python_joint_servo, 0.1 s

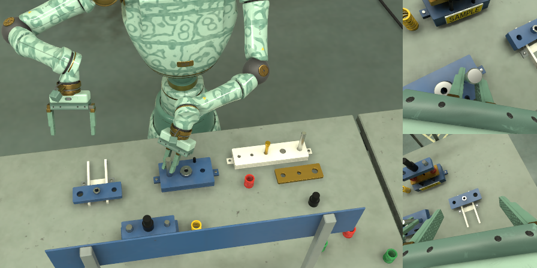R joints 33 72 -26 127 -156 98 21, 454 -375 263, 56 -7 -82, -13 -99 0, 110. L joints 49 2 -67 78 49 -76 -131, 507 -101 78, 44 -36 -82, -63 -77 0, 19. Torso joints 449. Base. Camera 1407 -120 1528, -57 8 -82, 14 99 0
right.servo_j([0.576, 1.259, -0.446, 2.215, -2.720, 1.709, 0.359])
right.gripper.move(0.110)
left.servo_j([0.852, 0.033, -1.173, 1.357, 0.850, -1.331, -2.289])
left.gripper.move(0.019)
torso.move(0.449)
base.move(0.000, 0.000, 0.000)

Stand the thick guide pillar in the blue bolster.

right.servo_j([0.575, 1.260, -0.445, 2.216, -2.719, 1.708, 0.360])
left.servo_j([0.853, 0.034, -1.173, 1.359, 0.854, -1.332, -2.293])
left.gripper.move(0.000)
